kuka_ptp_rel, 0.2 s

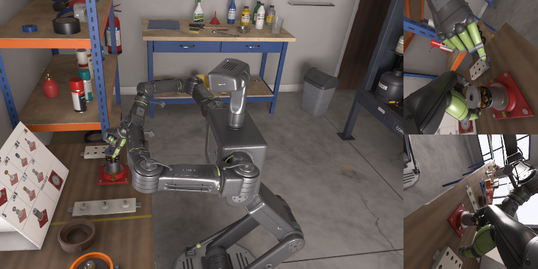R joints 76 84 -65 118 116 -60 -76, 421 -279 139, 52 4 -86, -10 100 -1, 47, tips 15 4 125, 15 90 126, 7 43 74, -10 40 66, -21 39 59. L joints 96 2 -88 88 64 -60 9, 498 -166 135, 44 10 -89, -25 97 -1, 35, tips 15 -13 124, 16 -81 125, 6 -45 63, -10 -43 56, -22 -42 50. Torso joints 357. Base. Camera 370 1039 992, -18 -82 -54, -98 17 6

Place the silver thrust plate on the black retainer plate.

R: PTP_REL {A1 -0.04, A2 0.01, A3 -0.03, A4 -0.01, A5 0.00, A6 0.04, A7 -0.05}
R: GRIP(47.5)
L: PTP_REL {A1 -0.62, A2 -0.05, A3 -0.93, A4 0.03, A5 -0.87, A6 0.84, A7 0.57}
L: GRIP(19.3)
